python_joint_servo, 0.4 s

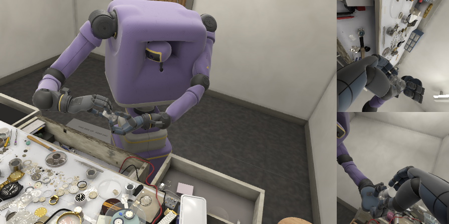R joints 5 41 14 101 122 -73 -54, 422 -315 182, 14 76 -64, 46 52 72, 31, tips 17 17 106, 26 63 107, 7 63 107. L joints 53 -13 -76 50 154 -34 57, 431 -281 155, -16 -76 62, -11 64 76, 22, tips 16 -20 105, 26 -57 106, 7 -57 106. Torso joints 354. Camera 1175 -460 720, -73 39 -56, 38 91 14
right.servo_j([0.092, 0.720, 0.253, 1.757, 2.125, -1.272, -0.949])
right.gripper.move(0.031)
right.move_thumb(0.017, 0.017, 0.106)
right.move_index(0.026, 0.063, 0.107)
right.move_middle(0.007, 0.063, 0.107)
left.servo_j([0.921, -0.231, -1.325, 0.864, 2.679, -0.597, 0.991])
left.gripper.move(0.022)
left.move_thumb(0.016, -0.020, 0.105)
left.move_index(0.026, -0.057, 0.106)
left.move_middle(0.007, -0.057, 0.106)
torso.move(0.354)

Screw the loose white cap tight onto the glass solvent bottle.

right.servo_j([0.435, 0.705, 0.054, 1.474, 2.195, -1.788, -1.647])
left.servo_j([0.973, -0.258, -1.360, 0.773, 2.708, -0.727, 1.118])
left.gripper.move(0.006)
left.move_thumb(0.015, -0.039, 0.099)
left.move_index(0.026, -0.043, 0.100)
left.move_middle(0.007, -0.050, 0.103)
torso.move(0.355)
